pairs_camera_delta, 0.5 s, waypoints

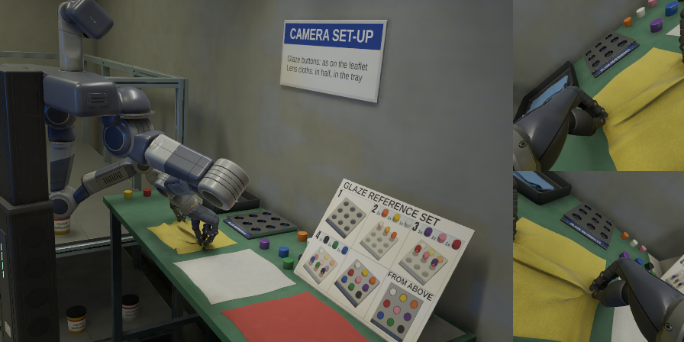R -164 213 1496, -8 94 33, 88 -9 46, 0, tips 13 40 125, 24 48 125, 6 51 124, -10 42 56, -22 42 51. L -259 162 1667, 0 98 21, -88 10 -46, 0, tips 16 -44 124, 26 -50 126, 6 -47 125, -10 -43 56, -22 -42 51. Base. Camera 627, 6 -96 -26

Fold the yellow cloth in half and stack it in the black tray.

R: position x=+1 y=-21 z=-6 rotation rx=+0.1 ry=+0.1 rz=+0.2 thumb thumb_x=+9 thumb_y=+46 thumb_z=-29 index index_x=-7 index_y=-21 index_z=-11 middle middle_x=-2 middle_y=-20 middle_z=-12 ring ring_x=+0 ring_y=+0 ring_z=+0 little little_x=+0 little_y=+0 little_z=+0 | L: position x=+1 y=-21 z=-6 rotation rx=+0.1 ry=+0.1 rz=-0.2 thumb thumb_x=+6 thumb_y=-41 thumb_z=-27 index index_x=-11 index_y=+25 index_z=-14 middle middle_x=-3 middle_y=+20 middle_z=-15 ring ring_x=+0 ring_y=+0 ring_z=+0 little little_x=+1 little_y=+1 little_z=+1 | base forward=+0 left=+0 turn_left=+0.0
